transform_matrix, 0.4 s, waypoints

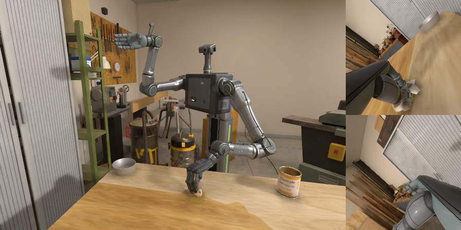R 709 58 843, 59 79 -17, 80 -60 2, 114, tips 18 -13 147, 25 124 148, 5 125 149, -15 125 145, -33 123 122. L 554 462 87, 28 14 -95, -94 26 -24, 0, tips 18 -47 149, 25 -63 150, 5 -61 149, -15 -57 145, -33 -60 130. Camera 1068 1073 645, -53 -82 -22, -84 54 0
right matrix: 0.081 0.801 0.593 0.709 0.150 -0.598 0.787 0.058 0.985 0.025 -0.168 0.843; gripper: 0.114; thumb: 0.018 -0.013 0.147; index: 0.025 0.124 0.148; middle: 0.005 0.125 0.149; ring: -0.015 0.125 0.145; little: -0.033 0.123 0.122
left matrix: -0.208 -0.936 0.284 0.554 -0.957 0.255 0.140 0.462 -0.203 -0.242 -0.949 0.087; gripper: 0.000; thumb: 0.018 -0.047 0.149; index: 0.025 -0.063 0.150; middle: 0.005 -0.061 0.149; ring: -0.015 -0.057 0.145; little: -0.033 -0.060 0.130

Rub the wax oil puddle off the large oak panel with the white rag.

right matrix: 0.080 0.801 0.593 0.709 0.149 -0.598 0.788 0.059 0.986 0.026 -0.167 0.843
left matrix: -0.210 -0.936 0.281 0.565 -0.957 0.256 0.138 0.484 -0.201 -0.240 -0.950 0.087; thumb: 0.024 -0.091 0.125; index: 0.023 -0.036 0.137; middle: 0.006 -0.049 0.143
